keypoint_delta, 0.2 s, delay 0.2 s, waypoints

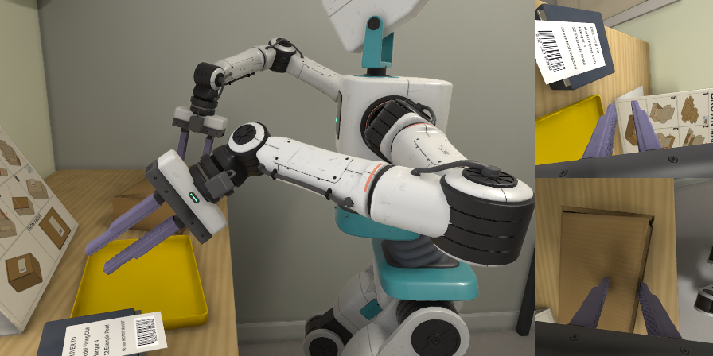R -197 288 1056, -21 98 3, 97 21 -13, 50. L -221 267 524, -79 57 -20, -56 -82 -13, 26. Base. Camera 1201, 1 27 96, 100 -3 0

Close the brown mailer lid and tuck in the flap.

R471514504565523491559487492 L499500501501500499501500500 B500500500
